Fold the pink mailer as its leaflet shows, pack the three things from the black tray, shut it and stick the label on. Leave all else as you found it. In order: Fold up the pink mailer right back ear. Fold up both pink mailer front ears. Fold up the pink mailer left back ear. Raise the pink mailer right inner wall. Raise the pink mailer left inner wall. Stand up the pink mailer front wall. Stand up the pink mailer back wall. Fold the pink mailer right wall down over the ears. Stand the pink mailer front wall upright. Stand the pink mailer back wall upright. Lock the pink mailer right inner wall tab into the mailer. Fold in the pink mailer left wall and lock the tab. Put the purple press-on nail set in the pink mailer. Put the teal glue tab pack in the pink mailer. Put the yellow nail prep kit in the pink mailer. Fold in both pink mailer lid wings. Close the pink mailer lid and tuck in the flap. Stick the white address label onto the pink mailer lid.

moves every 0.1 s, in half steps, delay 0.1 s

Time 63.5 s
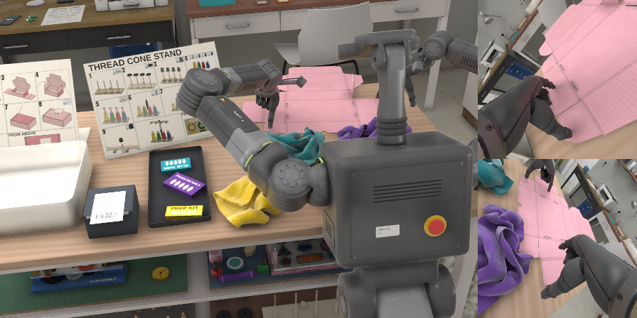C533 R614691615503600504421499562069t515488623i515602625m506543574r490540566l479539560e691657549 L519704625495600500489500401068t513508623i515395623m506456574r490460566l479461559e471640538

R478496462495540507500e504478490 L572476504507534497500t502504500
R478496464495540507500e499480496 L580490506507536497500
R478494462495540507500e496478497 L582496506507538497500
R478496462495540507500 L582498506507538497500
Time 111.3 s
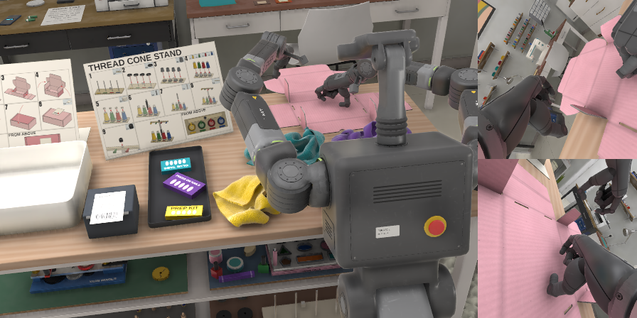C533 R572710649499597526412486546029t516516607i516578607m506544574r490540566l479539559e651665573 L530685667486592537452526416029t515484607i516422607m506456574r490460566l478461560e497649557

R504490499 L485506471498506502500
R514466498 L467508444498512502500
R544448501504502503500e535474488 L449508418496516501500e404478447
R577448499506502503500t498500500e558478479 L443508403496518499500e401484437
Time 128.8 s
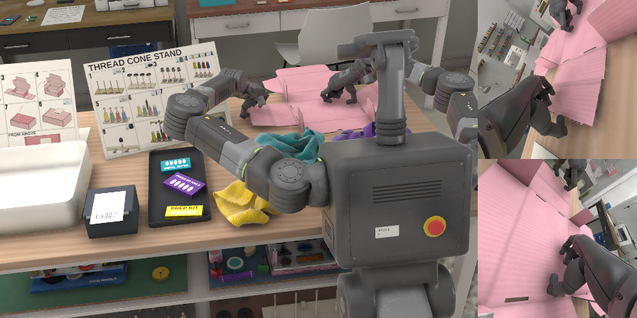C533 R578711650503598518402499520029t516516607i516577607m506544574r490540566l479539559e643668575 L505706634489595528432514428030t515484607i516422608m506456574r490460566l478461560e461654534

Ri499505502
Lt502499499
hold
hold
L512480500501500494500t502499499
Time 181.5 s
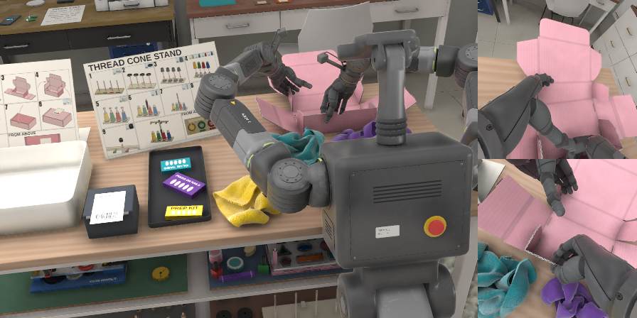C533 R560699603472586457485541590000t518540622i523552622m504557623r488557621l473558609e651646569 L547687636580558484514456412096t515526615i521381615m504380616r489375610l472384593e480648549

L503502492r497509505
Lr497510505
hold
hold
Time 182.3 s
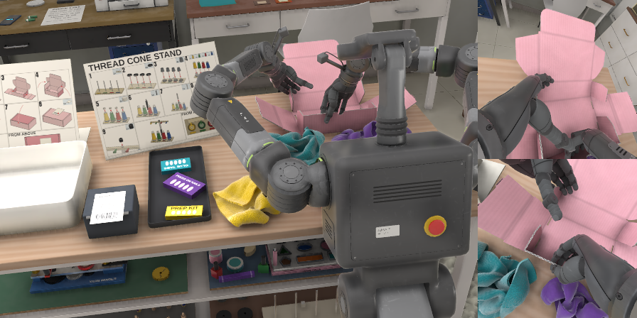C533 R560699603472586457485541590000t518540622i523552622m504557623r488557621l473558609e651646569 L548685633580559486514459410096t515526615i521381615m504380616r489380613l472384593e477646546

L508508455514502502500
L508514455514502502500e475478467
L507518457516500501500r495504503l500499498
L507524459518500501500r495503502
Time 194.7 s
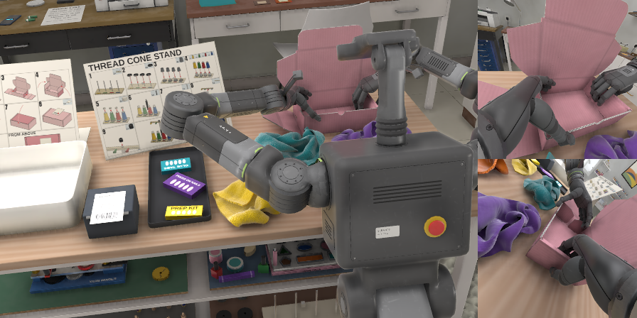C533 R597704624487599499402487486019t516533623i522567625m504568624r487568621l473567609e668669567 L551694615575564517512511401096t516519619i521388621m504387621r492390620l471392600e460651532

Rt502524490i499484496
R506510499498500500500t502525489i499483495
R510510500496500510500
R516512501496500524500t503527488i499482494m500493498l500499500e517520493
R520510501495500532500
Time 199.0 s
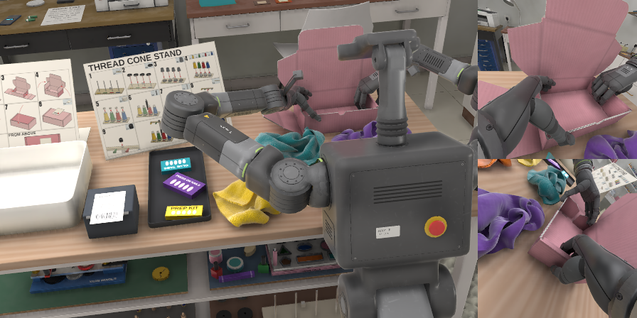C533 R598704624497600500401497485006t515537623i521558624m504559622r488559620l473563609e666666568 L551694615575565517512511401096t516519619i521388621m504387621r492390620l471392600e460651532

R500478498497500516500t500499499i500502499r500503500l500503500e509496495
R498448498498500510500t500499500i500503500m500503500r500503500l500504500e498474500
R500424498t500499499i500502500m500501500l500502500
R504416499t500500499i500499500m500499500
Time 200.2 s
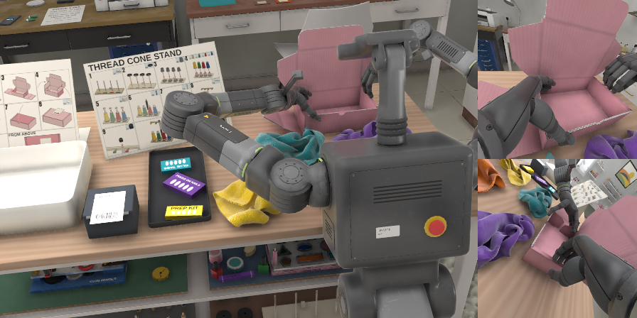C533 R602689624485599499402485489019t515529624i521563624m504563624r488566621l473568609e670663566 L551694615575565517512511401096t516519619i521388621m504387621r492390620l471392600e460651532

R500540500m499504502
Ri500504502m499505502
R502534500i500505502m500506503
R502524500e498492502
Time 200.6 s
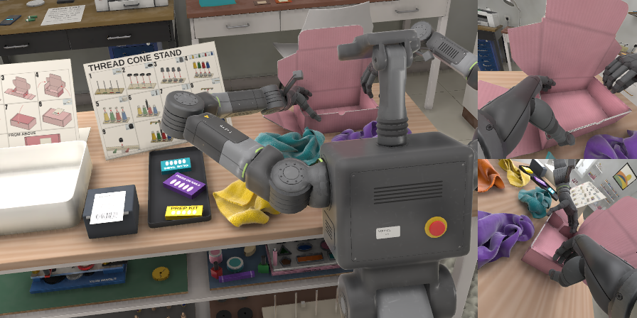C533 R602690624483599499402483489019t515528624i521563624m504562623r488566621l473568609e670664566 L551694615575564517512511401096t516519619i521388621m504387621r492390620l471392600e460651532

R500518500i501506502m500507503
hold
Ri501505502m499507503
Ri500506502
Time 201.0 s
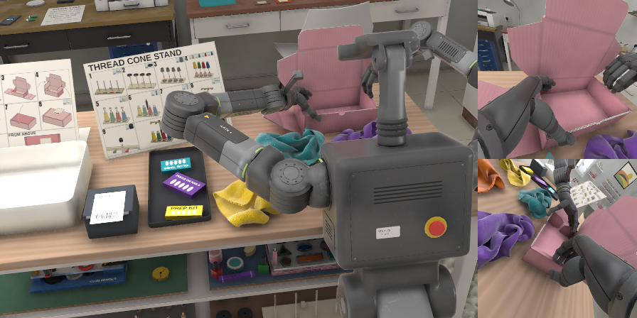C533 R602689624484599499402484489021t515528624i521564625m504564624r488566621l473568609e670662566 L551694615574565517512511401096t516519619i521388621m504387621r492390620l471392600e460651532

Rm499507503
hold
R498526500m500507503
R496534499i501506502
R496540499m500508503
R496546499
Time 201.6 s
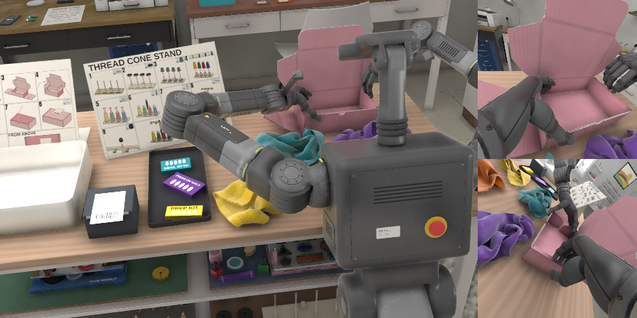C533 R602689624484599499402484489021t515528624i521564625m504564624r488566621l473568609e670663566 L551694615575565517512511401096t516519619i521388621m504387621r492390620l471392600e460651532

R498548500
Rm499509504
Ri500507502
hold
Ri501508502m499510504
Ri501508502
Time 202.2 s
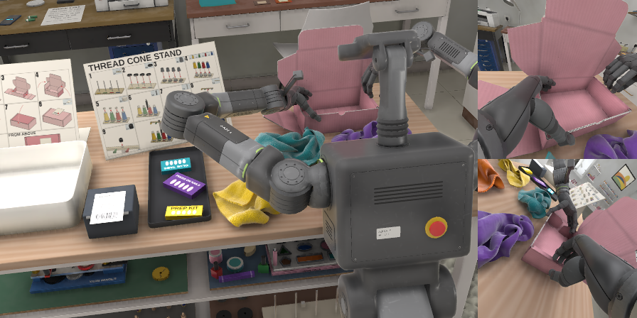C533 R602689624482598499402482489021t515528624i521564625m504564624r488566621l473568609e670663566 L551694615575565517512511401096t516519619i521388621m504387621r492389620l471392600e460651532

hold
R496544499m500511504
R496536499i501509502
R496530499
R496524499m499511504
R496520499
Ri500508502m499511504
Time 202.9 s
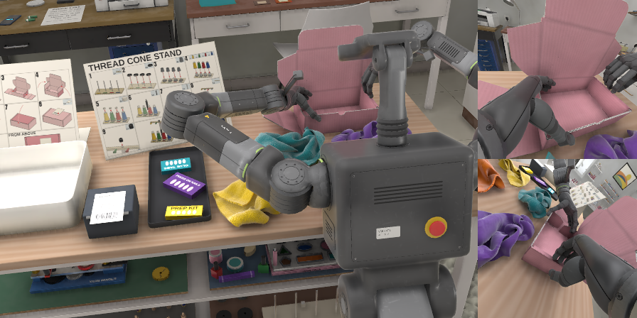C533 R603689624484599499402484489022t515528624i521565625m504565625r488566621l473568609e670663566 L551694615575565516512511401096t516519619i521388621m504387621r492390620l471392600e460651532

hold
Rm499510504
hold
Lr498503501
Ri501506501 L500510500t498501500i500498498m500498499r498499499l501499500
R492518499m499509504 L500506500t500505498i500494496m500494497r497497497l501495496
R492504499 L500498498t500507496i500492495m500492495r497492495l500491493
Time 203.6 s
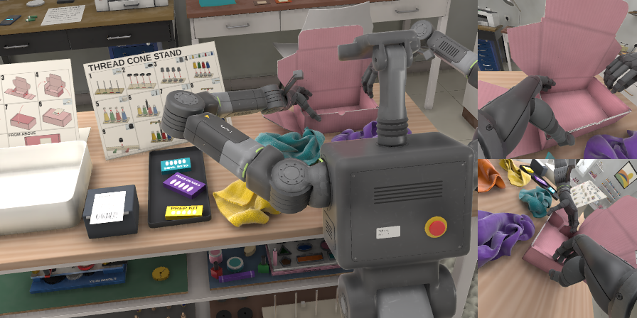C533 R603689624484599499402484489023t515528624i521566626m504566625r488566621l473568609e670663566 L551694615575565516512511401096t515520619i521388621m504387621r492389620l471392600e460651532

R490488498499500494500 L499488496t501507495i500493495l500491492
R470476495500502488500i499497499 L497468493r496493496l501492493
R447474491499504482500i499494499m500504501 L496450487t499502498i500499499r496494495l503496496
R421482489496506473500m501494497e424450519 L491436484501506504500t499502498i500498498m500498498r498494496l501496496
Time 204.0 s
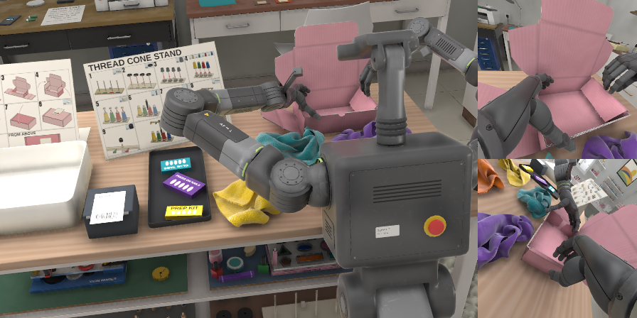C533 R600687625488599498401488490029t515528624i522571627m503574629r488566621l473568609e668661567 L551691615575564516513509401096t516527614i521380615m504379616r489381614l471384593e460648531

R406496490496508467500m501492496 L484436485505514509500t499501499i500498499r500497498l500498498e505438468
R412518491497508469500r500501500 L479446490508520514500l500499499e496470475
R430540492498506475500m500497499 L477468492509526516500e482520489
R460566497498504486500 L477476490511530518500
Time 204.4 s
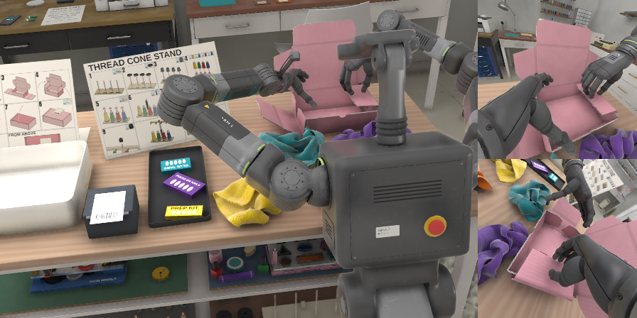C533 R585685623508600496400507494024t515528624i521566626m504567625r488566622l473568609e652652571 L548678612573568512505512401096t515529613i521378613m504377615r487376611l471381590e461638525

R484586497 L476478488513532520500
R500592498 L472480487515532521500
R506584499 L466488488517532519500
R508572499t498495502 L457496491519530517500
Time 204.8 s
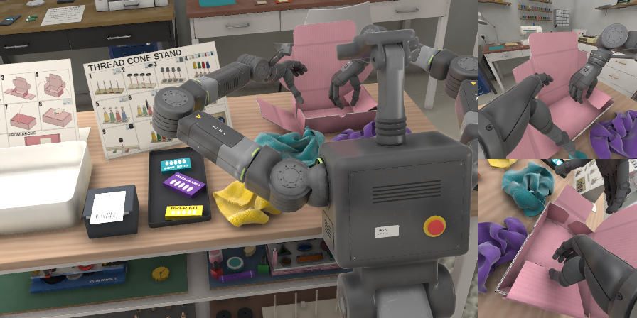C533 R579697622514599495401514496019t517532623i521566626m504566625r488567622l473568609e648656572 L542673610565576504483520403096t515529613i521377613m504377615r488376611l471381590e456646524

R506552501 L448506493521528518500
R502520498 L439508490526526517500
L433518487528524517500
Rt500501500 L428526492528524515500e478534472
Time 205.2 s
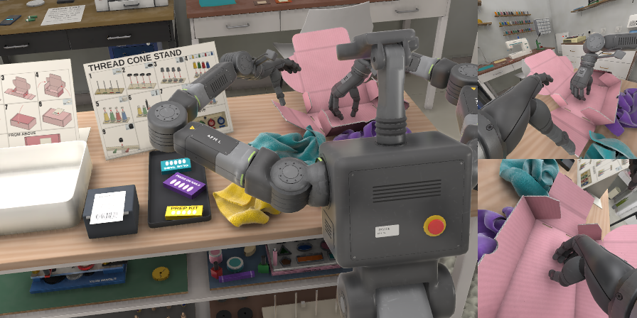C533 R580706623514599495401513496023t515527625i521565625m504565625r488567622l473568609e650661573 L532673608556583504462530413096t515529613i521377613m504377615r488376611l471381590e452654521

L428528494528524513500
Ri501502500m500502501 L426526494530524513500
R505512497500500498500 L426528494530524515500
Ri501503500m500503501 L426528494530524515500
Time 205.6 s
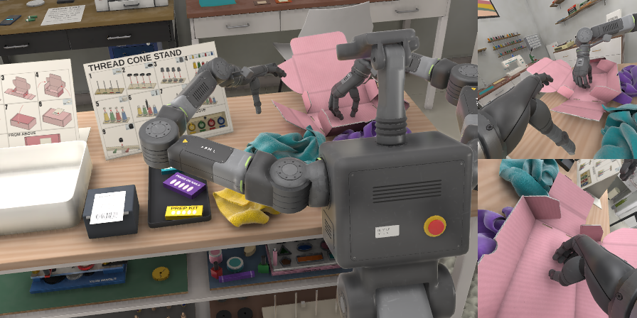C533 R579706622513599495401513496021t515528625i521564625m504564625r488567622l473568609e650661573 L517678607550586512446541427096t515529613i521377613m504377615r488376611l471381590e448662515

Ri500503501 L428528492530524513500
Rm500504502 L428526492528522513500
Ri500504501 L432526493526520513500
Ri500504501 L454518494519514509500
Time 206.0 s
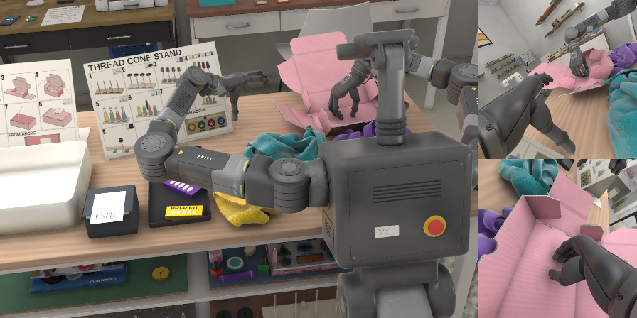C533 R579706622513599496401513496021t515528625i521564625m504565624r488567622l473568609e650661573 L502683606545587522432549446096t515529613i521377613m504377615r488376611l471381590e445668511

Rm500504502 L480510497509508506500
Ri500504502
hold
hold
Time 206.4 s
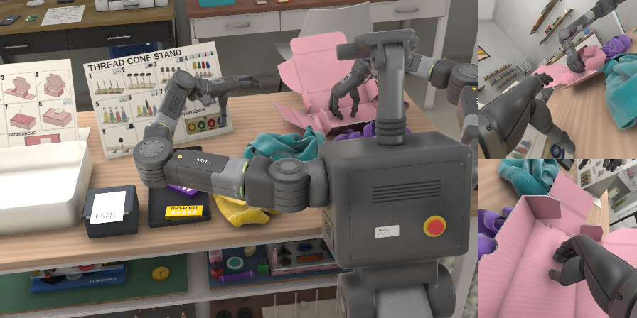C533 R579706622513599496401513496022t515528625i521565625m504565625r488567622l473568609e650661573 L496685605543586526426550455096t515529613i521377613m504377615r488376611l471381590e445670510

Ri500505501m500504502 Li500501500
Rm500504502 Lt500497502i500504503m500502501r500501501
Lt501492506i500509507m500506505r500505503l500502502
Lt500487508i500513509m500510508r500508506l500506506
Rm500505502 Lt499487508i500513508m500510508r500512508l500508508
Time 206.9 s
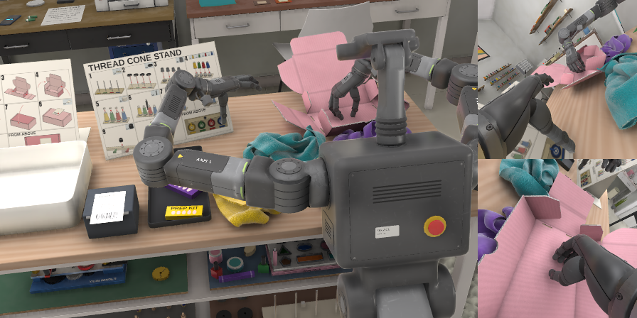C533 R580706622513599496401513496022t515528625i521565625m504565625r488567622l473568609e650661573 L496685606543587526426550455096t515526615i521381616m504379616r488378612l471381590e445670510

Lt502491505m500511506r500508506l500511509
Ri501506501 Lr500509505l500507505
Lt500498501l500505504
Ll501504502
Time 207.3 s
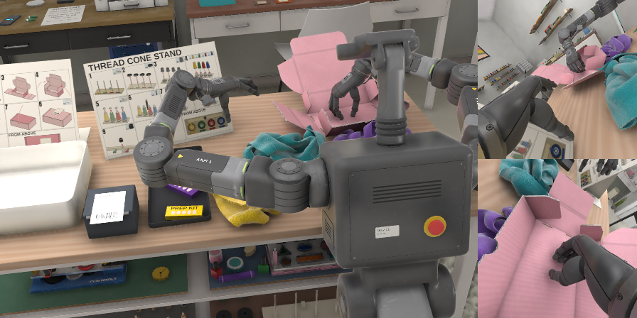C533 R580706622513599496401513496022t515528625i521565625m504565625r488567622l473568609e650661573 L496685606543587526426550455096t516513623i521394624m504392625r488389620l471392600e445670510

R504508499
R502496498498502498500
R502488500498510500500e498482498
R499488504500522502500m499504502 Le501492504
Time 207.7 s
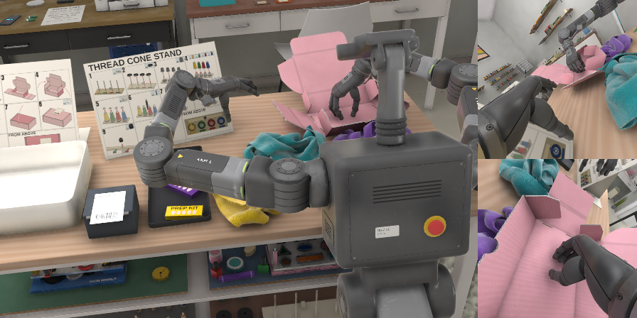C533 R580706623514599496401514497024t515528625i522568626m504567626r488567622l473568609e650661573 L496685606543587526426550455096t515512623i521394624m504393625r488393621l472396602e445670510

R499494506502534502500i499497500m500499500
R497498506502538502500i499496499m500496498
R497502508499540504500i499496499
R496504510499540504500
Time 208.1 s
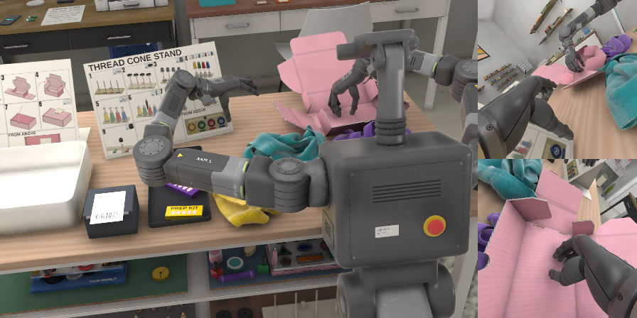C533 R579704624512599493402513516025t515528625i521568626m504568627r488567622l473568609e653658572 L496685606543587526426550455096t515512623i521394624m504393625r488393621l472396602e445669509

R496504510501540504500i500499500
R497502508501540504500e509478493
R497502508501540504500
R497504508502538502500
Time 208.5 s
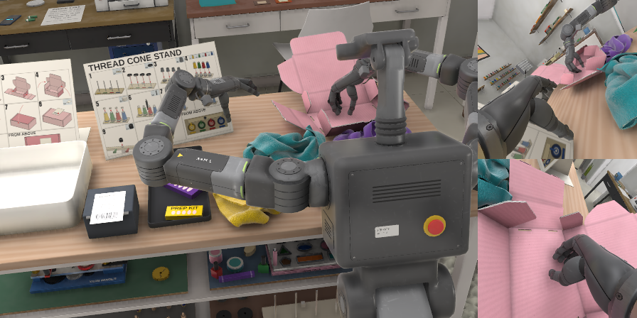C533 R578704626507599491408510539023t515528625i521566625m504566625r488567622l473568609e656656571 L496685606543587526426550455096t515512623i521394624m504393625r488393621l472396602e445669509

R495504507502540502500
R497504508499540504500
R497502508499540504500
R497502508499538504500
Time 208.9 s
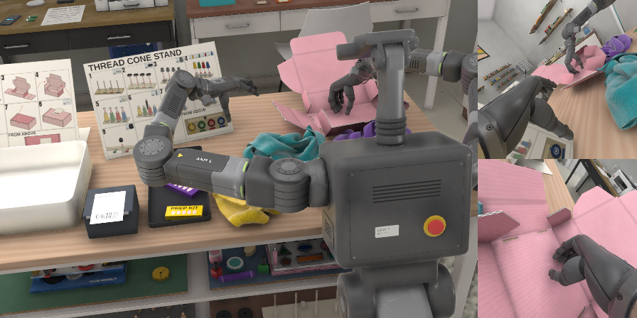C533 R576705627503599490422508562023t515528625i521566626m504566625r488567622l473568609e656652570 L496685606543587526426550455096t515512623i521394624m504393625r488393621l472396602e445669509

R495502507502538502500
R495502505501540504500e487472496
R497504506501540504500
R499502508501540504500
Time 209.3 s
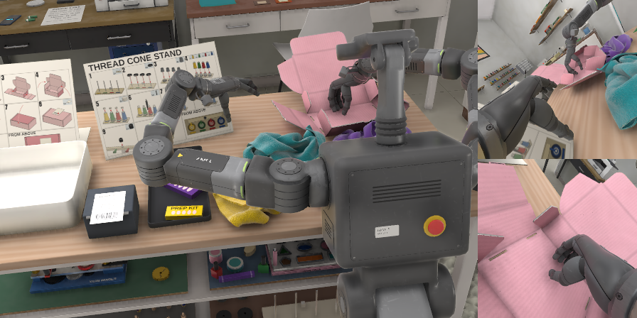C533 R575705629497599490444507582023t515528625i521566626m504566625r488567622l473568609e655648569 L496685606543587526426550455096t515512623i521394624m504393625r488393621l472396602e445669510

R497502508500540502500
R497504508500540502500
R494504513502536502500e467482501
R492504523502528502500e463490504
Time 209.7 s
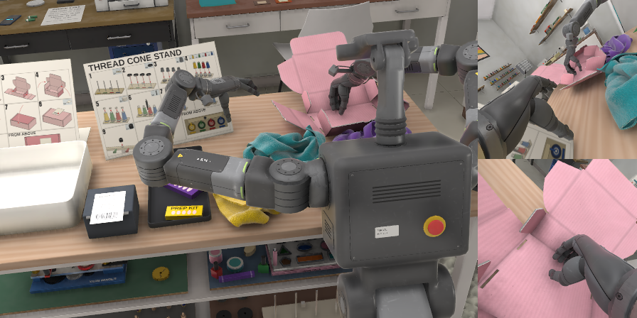C533 R574705631493599492468506595023t515528625i521566626m504566625r488567622l473568609e651644568 L496685606543587526426550455096t515512623i521394624m504393625r488393621l472396602e445669510

R493502531500520500500
R492504533
R493504531
R493502531
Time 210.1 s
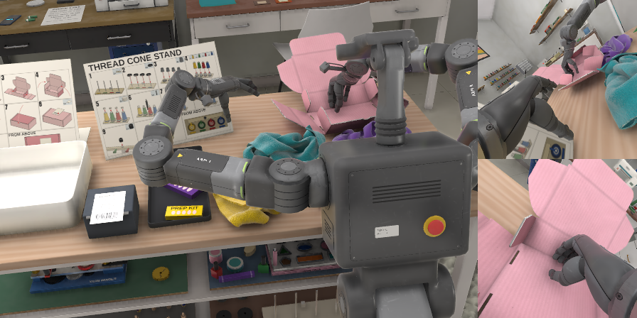C533 R572705637491599493483505598023t515528625i521566626m504566625r488567622l473568609e644643570 L496685606543587526426550455096t515512623i521394624m504393625r488393621l472396602e445669510

R493500529 L502500498
R495502532
R495498517504500503500t500500499m500501501
R500484486513498508500i500502500m500501501
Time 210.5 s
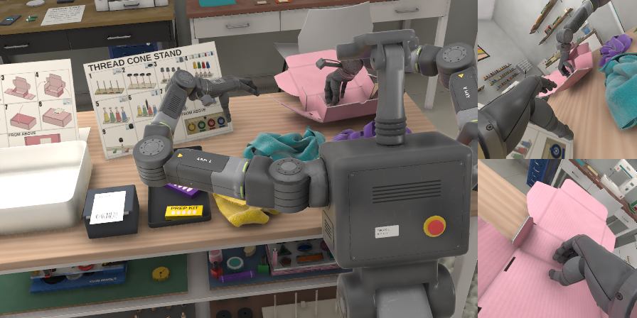C533 R570705643491599493482505598022t515528625i521564625m504565625r488567622l473568609e639647571 L496685606543587526426550455096t515512623i521394624m504393625r488393621l472396602e445669510

R504464450522496514500t500496499i500503500m500503500r500502500l500503501e559450476
R508448426527496519500t500496500
R509444412527494521500t500493501i500504500m500504500r500504500l500504500
R508450404527494521500t500496501m500503500l500503500
